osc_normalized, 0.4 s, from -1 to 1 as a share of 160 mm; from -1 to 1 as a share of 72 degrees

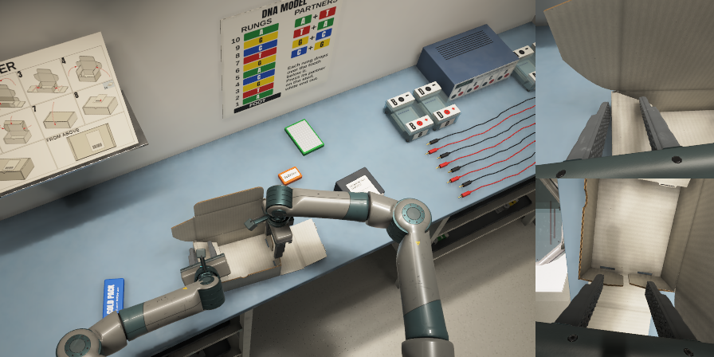R 637 -76 84, 1 0 -100, 100 -1 1, 66. L 688 134 71, 77 -10 -63, 1 -98 17, 46. Base. Camera -51 261 1685, 48 -21 -85, -32 -94 5

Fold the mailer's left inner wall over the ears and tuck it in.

[0.001, -0.004, -0.001, 0.000, 0.000, 0.000, -0.04, -0.002, 0.070, -0.094, 0.086, -0.064, -0.001, 0.88, 0.000, 0.000, 0.000]
